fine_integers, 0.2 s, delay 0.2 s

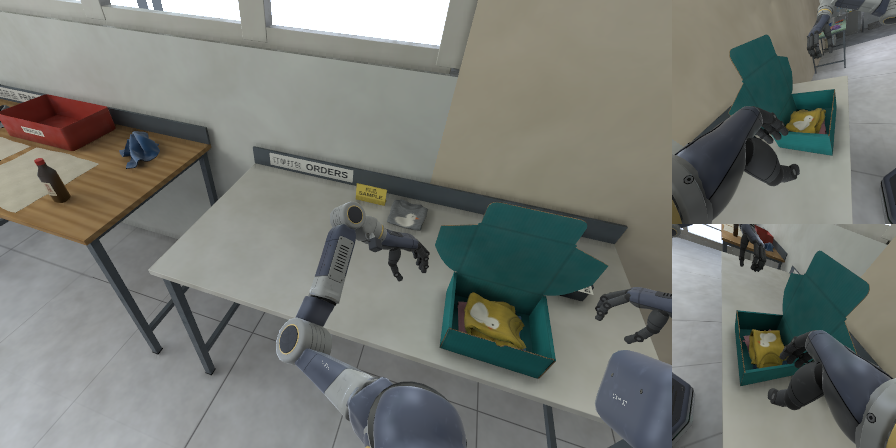R 520 -214 252, -14 24 -96, 58 81 12, 51, tips 15 14 125, 21 79 125, 4 80 126, -12 80 122, -28 82 109. L 529 256 238, -12 -39 -91, -56 78 -26, 50, tips 15 -15 125, 21 -79 126, 4 -80 126, -13 -80 122, -28 -82 110. Base. Camera -106 276 923, 72 22 -66, 32 -95 4
51967,-21370,25217,-8776,-27850,-2771,5090,1538,1369,12480,2097,7931,12544,442,7988,12568,-1238,7972,12173,-2757,8199,10920,52922,25625,23788,8180,-27426,5065,4986,1473,-1462,12464,2102,-7922,12559,415,-7975,12585,-1251,-7978,12176,-2773,-8195,10954,0,0,0

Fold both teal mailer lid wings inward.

54707,-23589,26471,-10590,-26430,-3770,5077,1532,1313,12476,2097,7904,12596,439,7980,12572,-1241,7952,12171,-2750,8175,10969,55445,25175,25527,9937,-26012,5776,4964,1480,-1468,12465,2098,-7927,12556,419,-7981,12581,-1245,-7945,12170,-2780,-8134,10950,-8,3,0
